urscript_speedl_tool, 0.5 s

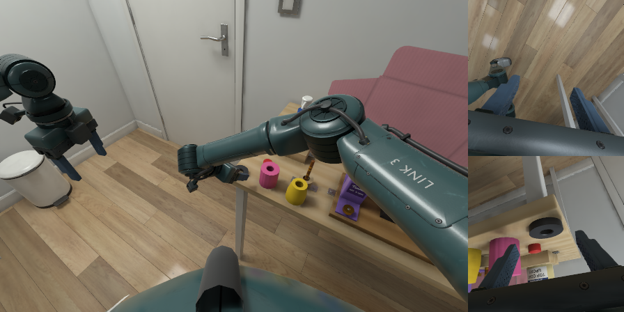R 1 481 431, 48 71 51, -73 1 68, 82. L -350 348 333, 0 100 0, 24 0 97, 74. Base. Head -3 44. Camera 527, 0 70 72, 100 0 0

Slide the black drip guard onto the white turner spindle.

speedl(in_tool([-0.004, 0.000, 0.077, 0.00, 0.00, 0.00]), a=5) # right
rq_move(64) # right
speedl(in_tool([0.000, 0.000, 0.000, 0.00, 0.00, 0.00]), a=5) # left
rq_move(83) # left
set_base([0.000, 0.000, 0.000])
set_head([0.00, 0.00])
